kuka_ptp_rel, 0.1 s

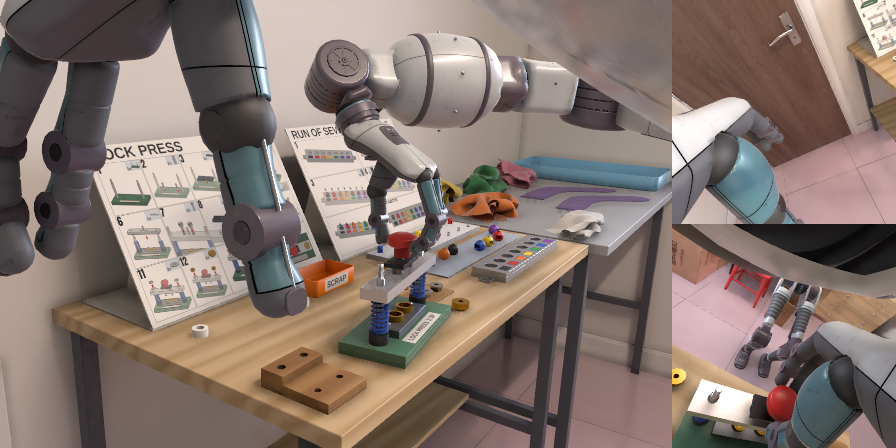R joints 137 38 -95 84 131 -109 -116, 714 -184 154, 1 1 -100, -97 22 0, 45, tips 21 25 153, 34 91 155, 9 91 155. L joints 131 85 -62 123 86 -88 37, 599 428 305, 0 0 -100, -100 0 0, 119, tips 22 14 152, 30 -130 154, 6 -130 154. Torso joints 268. Base. Camera 396 625 387, 45 -86 -24, -88 -47 2

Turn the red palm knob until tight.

R: PTP_REL {A1 2.76, A2 -1.90, A3 -4.63, A4 1.08, A5 -2.27, A6 -1.24, A7 -11.19}
R: GRIP(41.5)
R: SET_thumb({thumb_x 0.4, thumb_y 2.2, thumb_z 0.8})
R: SET_index({index_x 0.0, index_y -3.0, index_z 0.0})
R: SET_middle({middle_x 0.0, middle_y -4.0, middle_z 0.0})
L: PTP_REL {A1 -0.28, A2 -0.02, A3 -0.23, A4 0.09, A5 -0.23, A6 0.25, A7 0.10}
SET_torso({t1 2.6})
